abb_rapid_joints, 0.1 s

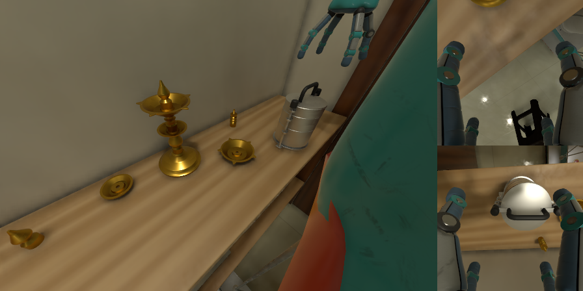R joints 44 135 -73 126 112 -57 -35, 207 -559 257, 0 -1 -100, 82 58 -1, 126, tips 0 -72 123, 70 0 124, 0 70 123, -70 0 123. L joints 20 98 -38 142 -99 71 -35, 250 382 168, -1 0 -100, 0 -100 0, 126, tips 0 73 123, 73 0 123, 0 -73 123, -73 0 123. Torso joints 501. Base. Head -48 41. Camera 132 -63 323, 51 -56 -66, -74 -67 0
T_ROB_R: MoveAbsJ [44.1,135.0,-72.6,125.7,112.3,-56.7,-35.4], vmax, fine, tool0;
T_ROB_R: g_MoveTo 126.1;
T_ROB_R: Set_thumb [0.0,-72.0,123.4];
T_ROB_R: Set_index [69.9,0.0,123.6];
T_ROB_R: Set_middle [0.0,69.6,123.5];
T_ROB_R: Set_ring [-69.9,0.0,123.5];
T_ROB_L: MoveAbsJ [20.4,98.2,-38.2,142.0,-99.3,71.5,-34.8], vmax, fine, tool0;
T_ROB_L: g_MoveTo 126.1;
T_ROB_L: Set_thumb [0.0,72.7,123.1];
T_ROB_L: Set_index [72.8,0.0,123.1];
T_ROB_L: Set_middle [0.0,-72.8,123.1];
T_ROB_L: Set_ring [-72.8,0.0,123.1];
Set_torso [501.1];
Set_base [0.0,0.0,0.0];
Set_head [-48.0,41.0];

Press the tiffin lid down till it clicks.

T_ROB_R: MoveAbsJ [45.0,136.3,-76.6,118.7,116.3,-57.9,-45.8], vmax, fine, tool0;
T_ROB_R: Set_thumb [0.0,-73.4,123.1];
T_ROB_R: Set_index [72.9,0.0,123.1];
T_ROB_R: Set_middle [0.0,72.6,123.0];
T_ROB_R: Set_ring [-72.9,0.0,123.0];
